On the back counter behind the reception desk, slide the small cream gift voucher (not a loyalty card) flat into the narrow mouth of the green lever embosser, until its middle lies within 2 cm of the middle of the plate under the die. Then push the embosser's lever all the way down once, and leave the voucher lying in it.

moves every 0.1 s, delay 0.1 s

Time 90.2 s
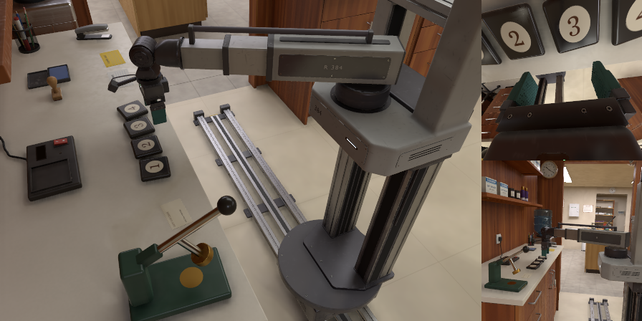C542 R438666488500600500461500592094e463617486

hold
B500497504
B500488514
B500476528
B499463542
B498453554
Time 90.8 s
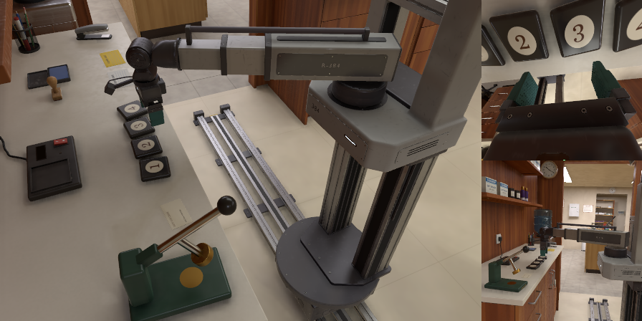C542 R434666484500600500454500589094e459617484

B496445564
B493439572
B489434576
B485433578
B481436577
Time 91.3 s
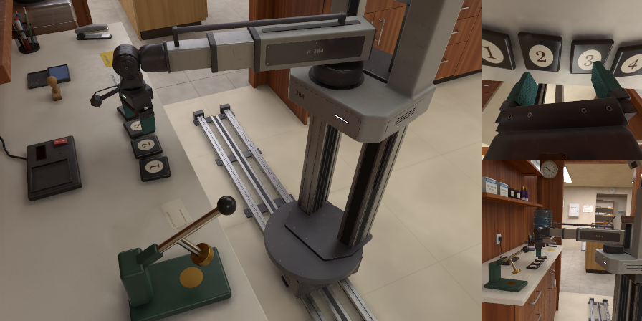C542 R428666474500600500433500574094e452617481

B479442571
B479449564
B480457555
B483468543
B488478531
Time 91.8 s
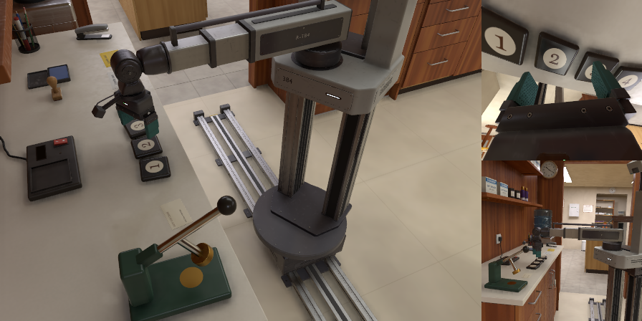C542 R431666468500600500418500558094e453617479

B494490516
hold
hold
hold
hold
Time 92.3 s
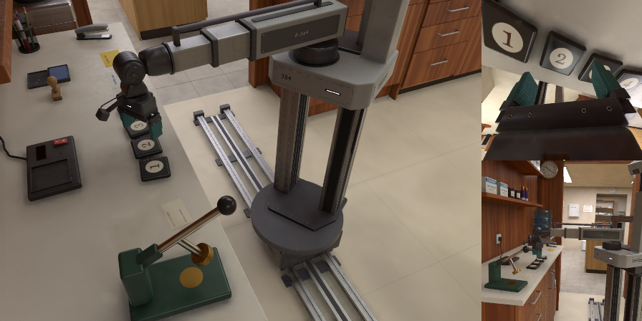C542 R432666467500600500417500555094e454617479

hold
hold
hold
R500500496501498503460
R500500491501496506460
R500499484502493509460
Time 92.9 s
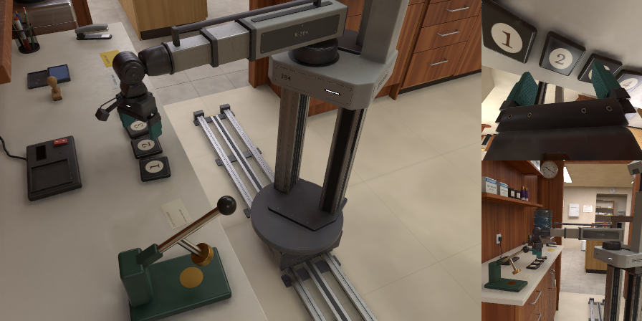C542 R432666466498600501416498554094e455617477

R500498480502492511500
R501497477503490513500
R502496475503489515460
R503494473502488515460
R503493472502488515460
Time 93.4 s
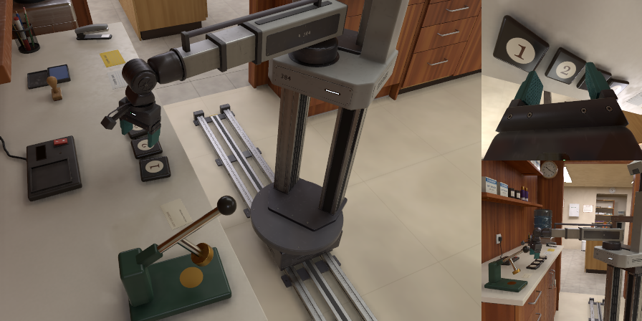C542 R432665456477597503411478540065e465617468

R504492473502488515465
R505491472502488515500
R506490471501487515500
R507489471501487514500
R509488471501487514500
